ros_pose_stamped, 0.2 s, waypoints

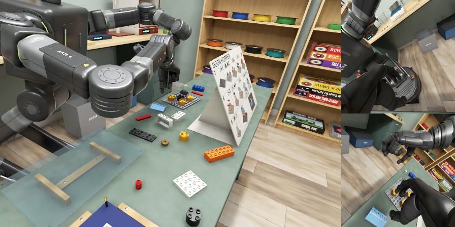R 469 48 850, 1 0 -100, 29 96 1, 46, tips 15 16 124, 24 77 125, 6 77 126, -10 41 64, -22 40 57. L 417 199 881, 0 0 -100, 99 -16 0, 46, tips 15 -16 124, 24 -77 125, 6 -77 125, -10 -40 66, -22 -40 59. Base. Camera 492 -760 1173, 1 87 -49, 100 3 8
right_pose: {position: {x: 0.4687, y: 0.0478, z: 0.8505}, orientation: {x: 0.149, y: 0.989, z: 0.003, w: 0.004}}
right_gripper: {position: 0.0464}
right_thumb: {thumb_x: 0.0145, thumb_y: 0.0156, thumb_z: 0.1244}
right_index: {index_x: 0.0239, index_y: 0.0772, index_z: 0.1254}
right_middle: {middle_x: 0.0064, middle_y: 0.0768, middle_z: 0.1256}
right_ring: {ring_x: -0.0100, ring_y: 0.0407, ring_z: 0.0637}
right_little: {little_x: -0.0222, little_y: 0.0402, little_z: 0.0573}
left_pose: {position: {x: 0.4174, y: 0.1986, z: 0.8815}, orientation: {x: -0.762, y: -0.648, z: 0.002, w: 0.001}}
left_gripper: {position: 0.0462}
left_thumb: {thumb_x: 0.0148, thumb_y: -0.0162, thumb_z: 0.1244}
left_index: {index_x: 0.0238, index_y: -0.0774, index_z: 0.1250}
left_middle: {middle_x: 0.0061, middle_y: -0.0773, middle_z: 0.1254}
left_ring: {ring_x: -0.0099, ring_y: -0.0399, ring_z: 0.0659}
left_little: {little_x: -0.0217, little_y: -0.0396, little_z: 0.0593}
base: {forward: 0.0000, left: 0.0000, turn_left: 0.000}

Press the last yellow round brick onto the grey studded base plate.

right_pose: {position: {x: 0.4340, y: -0.0167, z: 0.8592}, orientation: {x: 0.101, y: 0.995, z: 0.001, w: 0.000}}
right_thumb: {thumb_x: 0.0145, thumb_y: 0.0167, thumb_z: 0.1244}
right_index: {index_x: 0.0239, index_y: 0.0765, index_z: 0.1253}
right_middle: {middle_x: 0.0065, middle_y: 0.0770, middle_z: 0.1256}
right_ring: {ring_x: -0.0101, ring_y: 0.0404, ring_z: 0.0649}
right_little: {little_x: -0.0220, little_y: 0.0405, little_z: 0.0575}
left_pose: {position: {x: 0.4197, y: 0.1896, z: 0.8820}, orientation: {x: -0.747, y: -0.665, z: 0.003, w: 0.001}}
left_gripper: {position: 0.0465}
left_thumb: {thumb_x: 0.0149, thumb_y: -0.0159, thumb_z: 0.1244}
left_index: {index_x: 0.0237, index_y: -0.0775, index_z: 0.1250}
left_middle: {middle_x: 0.0060, middle_y: -0.0778, middle_z: 0.1253}
left_little: {little_x: -0.0213, little_y: -0.0398, little_z: 0.0586}
base: {forward: -0.0001, left: 0.0001, turn_left: 0.000}
